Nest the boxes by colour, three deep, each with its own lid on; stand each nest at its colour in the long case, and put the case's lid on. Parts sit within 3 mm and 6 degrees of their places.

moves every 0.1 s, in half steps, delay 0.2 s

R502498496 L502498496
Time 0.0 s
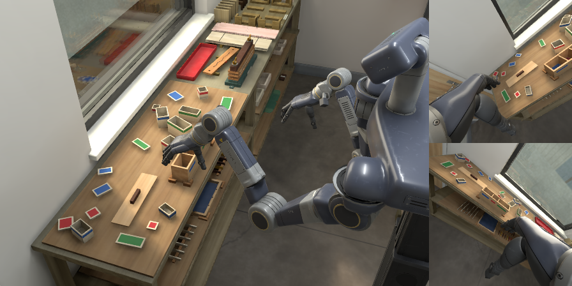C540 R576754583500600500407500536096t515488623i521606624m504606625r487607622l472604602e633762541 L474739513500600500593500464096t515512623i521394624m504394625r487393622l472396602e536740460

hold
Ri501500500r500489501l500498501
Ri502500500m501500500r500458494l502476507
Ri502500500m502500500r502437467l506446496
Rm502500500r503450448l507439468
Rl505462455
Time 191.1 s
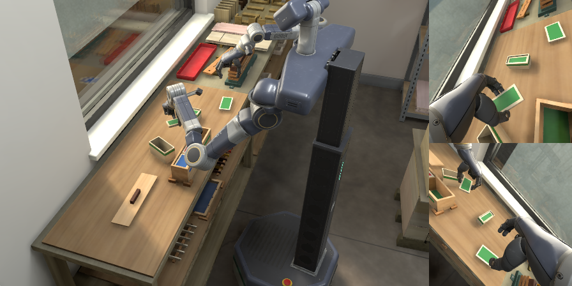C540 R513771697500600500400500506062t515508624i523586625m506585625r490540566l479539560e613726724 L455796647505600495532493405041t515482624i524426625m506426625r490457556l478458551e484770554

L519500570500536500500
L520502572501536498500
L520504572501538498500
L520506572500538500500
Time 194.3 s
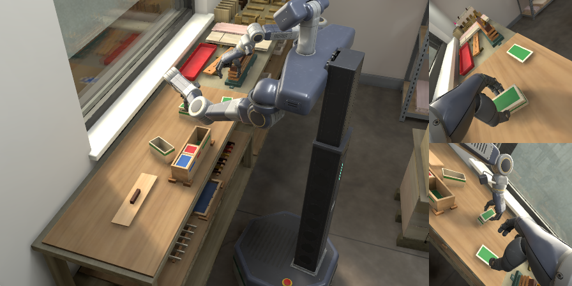C540 R513771697500600500400500506062t515508624i523586625m506585625r490540566l479539560e613726724 L466808689500600492461492408041t515482624i524426625m506426625r490457556l478458551e487752601

L500500504503500499500
L500504500507500499500
L501508494511500501500
L501512489513500502500
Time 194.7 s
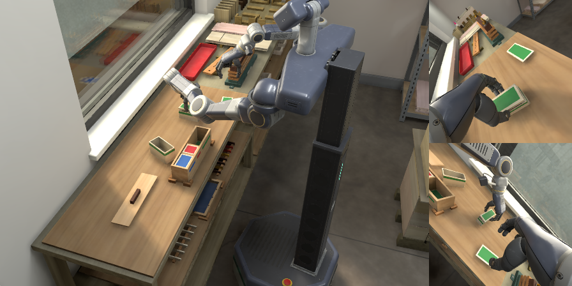C540 R513771697500600500400500506062t515508624i523586625m506585625r490540566l479539560e613726724 L465809690500600492461493408041t515482624i524426625m506426625r490457556l478458551e487752603

L503518490511500501500
L502516492507500499500
hold
hold
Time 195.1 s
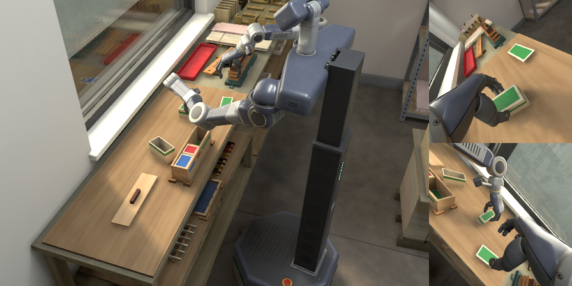C540 R513771697500600500400500506062t515508624i523586625m506585625r490540566l479539560e613726724 L465811689500600501461501408041t515482624i524426625m506426625r490457556l478458551e487757597

L501482494e492490494
L499452488500500500500e481484484
L491428478502502501500
L487420460500506500500
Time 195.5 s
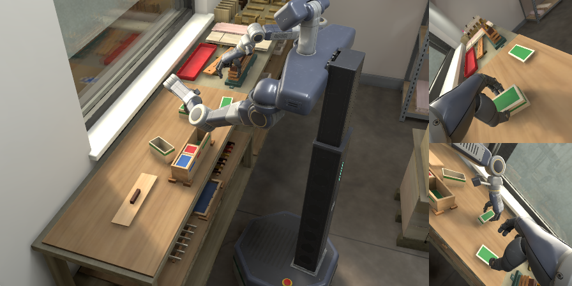C540 R513771697500600500400500506062t515508624i523586625m506585625r490540566l479539560e613727724 L465810689500600502461502408041t515482624i524426625m506426625r490457556l478458551e486757596

L480426438498508499500
L474442422497510501500
L468458412496514500500
L464472406496516498500e478492451
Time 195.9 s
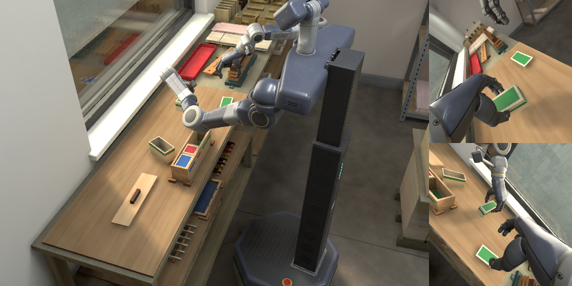C540 R513771697500600500400500506062t515508624i523586625m506585625r490540566l479539560e613726724 L462794681500600502458502409041t515482624i524426625m506426625r490457556l478458551e480754588

L463482403496518498500i499511498m500512496e480492450
L464490402496518500500e484494452
L464496402496518500500
L464500402496518500500
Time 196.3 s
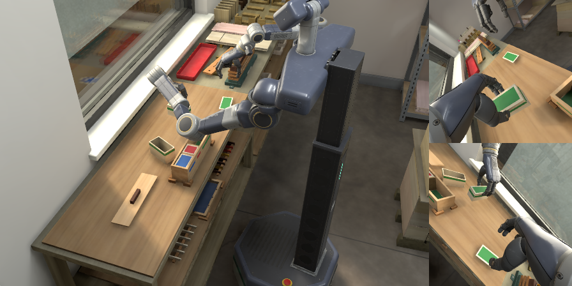C540 R513771697500600500400500506062t515508624i523586625m506585625r490540566l479539560e613726724 L454788661500600500448500415041t515482624i524426625m507426625r490457556l478458551e475754576

L463502403496518500500
L463504403493518501500
L467504410495516502500
L472508419496514500500e494488468
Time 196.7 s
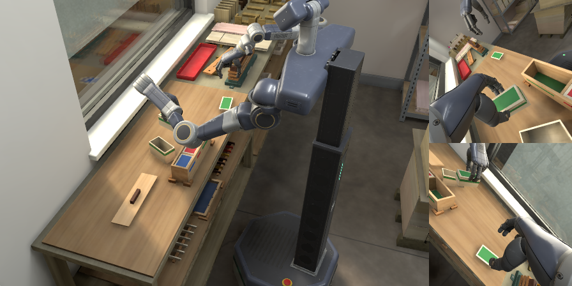C540 R513771697500600500400500506062t515508624i523586625m506585625r490540566l479539560e613726724 L446788639499600497436497423041t515482624i524426625m507426625r490457556l478458551e474754565

L478512437496510500500
L486514457497506501500
L495512479
L499510493t503478495m499512496
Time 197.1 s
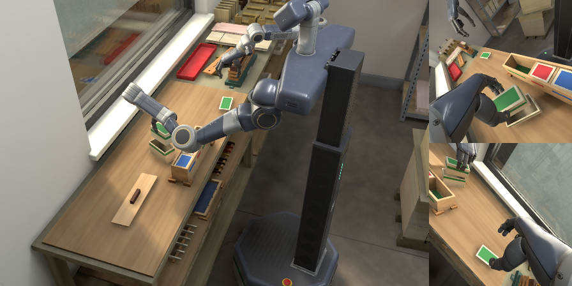C540 R513771697500600500400500506062t515508624i523586625m506585625r490540566l479539560e613727724 L439790622498600494429494430041t515482624i524426625m507426625r490457556l478458551e473752558

L503506499
hold
hold
hold
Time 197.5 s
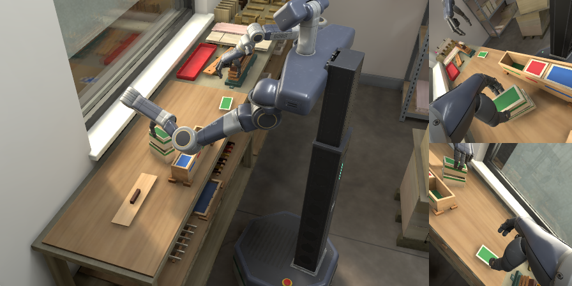C540 R513771697500600500400500506062t515508624i523586625m506585625r490540566l479539560e613726724 L438792619498600494428494431041t516482624i524426625m507427625r490457556l478458551e473753557

hold
hold
L502500501
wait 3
L503500499499502497500
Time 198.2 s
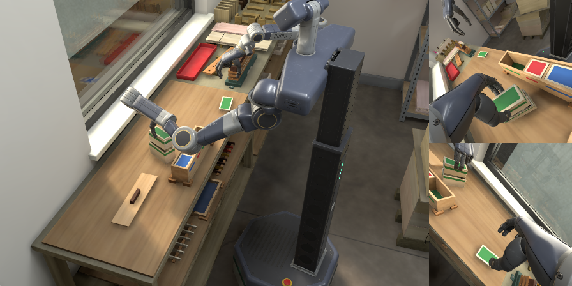C540 R513771697500600500400500506062t515508624i523586625m506585625r490540566l479539560e613726724 L439792620498600494428494431041t516482624i524426625m507427625r490457556l478458551e473753557

L502504501499504497500
L502506501498504499500
L503506499t501478495
L504504502
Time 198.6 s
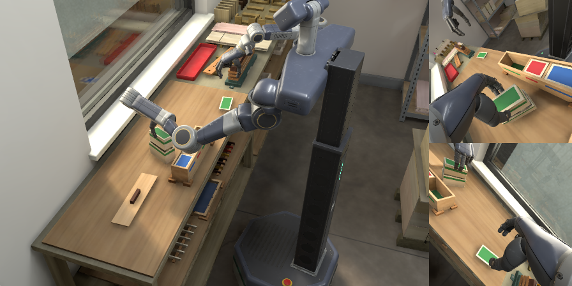C540 R513771697500600500400500506062t515508624i523586625m506585625r490540566l479539560e613726724 L439793620499600493427495432041t516482624i524426625m507427625r490457556l478458551e473753558

L503502504503500499500
L501506498508500497500
L498510490513500497500
L498506490510500498500
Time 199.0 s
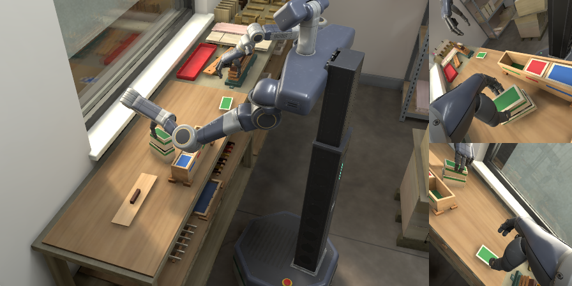C540 R513771697500600500400500506062t515508624i523586625m506585625r490540566l479539560e613726724 L439794621500600494426496433041t516482624i524426625m507427625r490457556l478458551e473753559

hold
hold
hold
L502512496503500499500
